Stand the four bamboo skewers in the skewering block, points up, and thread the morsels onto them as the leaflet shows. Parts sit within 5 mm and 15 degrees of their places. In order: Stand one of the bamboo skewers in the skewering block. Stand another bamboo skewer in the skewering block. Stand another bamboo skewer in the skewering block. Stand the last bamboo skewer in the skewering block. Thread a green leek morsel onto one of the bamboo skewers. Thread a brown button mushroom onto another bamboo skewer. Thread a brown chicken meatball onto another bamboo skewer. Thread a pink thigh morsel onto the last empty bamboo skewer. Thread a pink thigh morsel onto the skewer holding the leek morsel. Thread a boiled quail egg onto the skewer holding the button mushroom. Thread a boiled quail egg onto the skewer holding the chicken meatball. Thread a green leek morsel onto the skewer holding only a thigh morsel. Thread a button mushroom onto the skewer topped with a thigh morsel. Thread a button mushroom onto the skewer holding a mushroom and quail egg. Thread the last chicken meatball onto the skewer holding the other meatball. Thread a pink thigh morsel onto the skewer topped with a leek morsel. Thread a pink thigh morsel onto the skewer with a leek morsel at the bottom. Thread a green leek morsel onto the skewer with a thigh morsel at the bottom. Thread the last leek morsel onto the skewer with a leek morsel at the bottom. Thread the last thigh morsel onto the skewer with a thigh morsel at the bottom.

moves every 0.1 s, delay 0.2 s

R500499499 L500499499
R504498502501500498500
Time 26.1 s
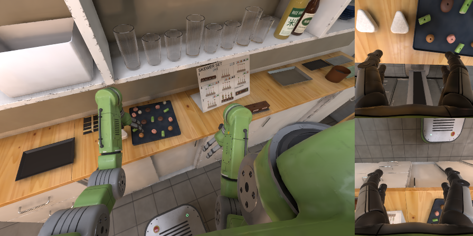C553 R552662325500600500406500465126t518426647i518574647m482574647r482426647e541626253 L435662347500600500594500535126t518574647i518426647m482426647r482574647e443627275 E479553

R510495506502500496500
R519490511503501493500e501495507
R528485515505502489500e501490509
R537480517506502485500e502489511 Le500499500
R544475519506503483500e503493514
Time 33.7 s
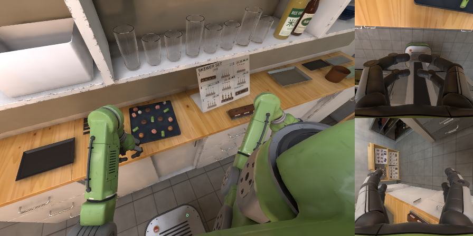C553 R628639326573566480431568473126t518426647i518574647m482574647r482426647e550624274 L449647310500600500594500535014t518515631i518485630m482485630r482515630e449612238 E479553

R500502499e500504500 L500502498e500501499
R500508499e500510500 L500509498e500507499
R499516499e500516499 L499516499e500515499
R499522499e499520498 L499522499e500522500
R500524499e499522499 L500524499e500525500
R500523498e500523499 L500524499e500524500
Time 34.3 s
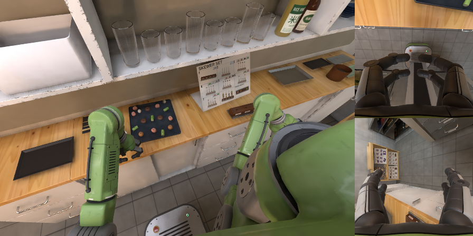C553 R628640326573566480431567473126t518426647i518574647m482574647r482426647e550623274 L449647310500600500594500535014t518515631i518485630m482485630r482515630e449611238 E479553

R500522498e500523499 L500523499e500523500
R499521498e500523500 L499521498e500522499
R499521498e500523500 L499522498e500523500
R500521499e500523500 L499522499e500523500
R500522499e500523500 L500522499e500523500
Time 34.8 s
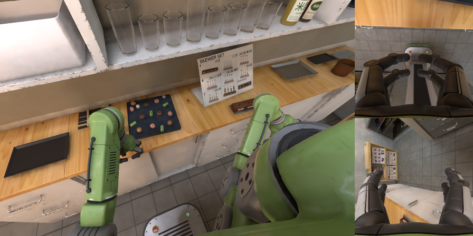C553 R628640326573566480431567473126t518426647i518574647m482574647r482426647e549623273 L449648309500600500594500535014t518515631i518485630m482485630r482515630e449611237 E479553

R500523499e500523500 L500522499e500523500
R499521499e500522500 L500521499e500522500
R499518499e500521500 L500519499e500520500
R500513499e501518501 L499514499e499516501
Re501511501 L499507498e500508500
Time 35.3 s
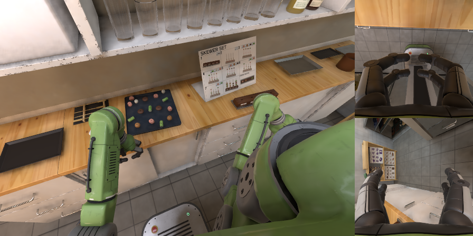C553 R628640326573566480431567473126t518426647i518574647m482574647r482426647e549623273 L449648309500600500594500535014t518515631i518485630m482485630r482515630e449611237 E479553

hold
hold
R499500498 L500500499
hold
hold
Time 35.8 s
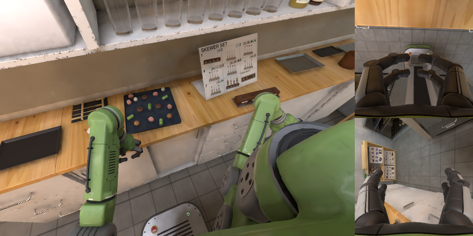C553 R628639326573566480431568473126t518426647i518574647m482574647r482426647e550624274 L449647309500600500594500535014t518515631i518485630m482485630r482515630e449612237 E479553

B504495492
B511485476
B518474458
R504504504 B522466446
B524464443
B521468449
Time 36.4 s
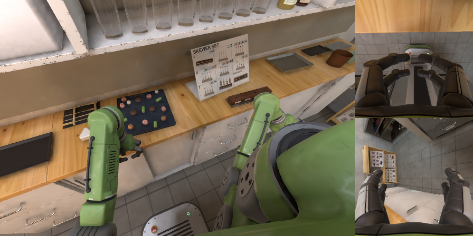C553 R628638327573565480432568473126t518426647i518574647m482574647r482426647e552625276 L449647310500600501594499535014t518515631i518485630m482485630r482515630e451612240 E479553

B515477464
B507490484
hold
hold
hold
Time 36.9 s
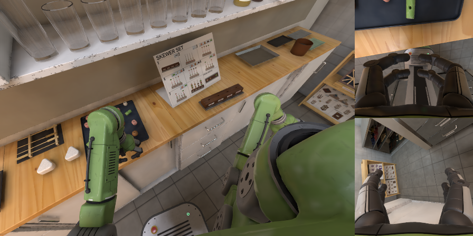C554 R627640324572566480431567473126t518426647i518574647m482574647r482426647e547624270 L448647308499600499594501535014t518515631i518485630m482485630r482515630e447611234 E479553

hold
hold
hold
hold
hold
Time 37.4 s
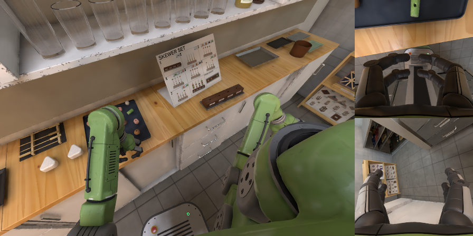C553 R628639326573566480431567473126t518426647i518574647m482574647r482426647e550624274 L449647309500600500594500535014t518515631i518485630m482485630r482515630e449612238 E479553

hold
hold
L496500505499496505500
L491500511497492510500
L484497516497488516500
